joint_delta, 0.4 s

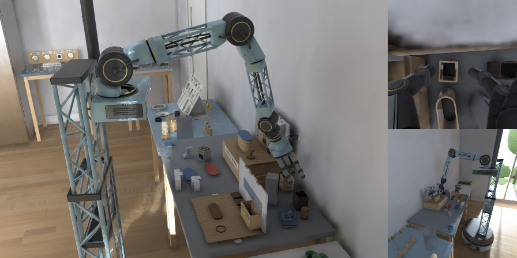R joints -7 72 5 92 -143 11 -123, 817 126 125, 41 2 -91, 4 -100 0, 65, tips 0 -46 176, 30 125 157, 0 42 178, -30 116 164. Torso joints 895. Base. Camera 301 -1463 1046, 3 92 -40, 100 -5 -3

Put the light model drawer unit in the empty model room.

R583520582501456509439496t500503500i500499500m500496500r500508493 B500500500
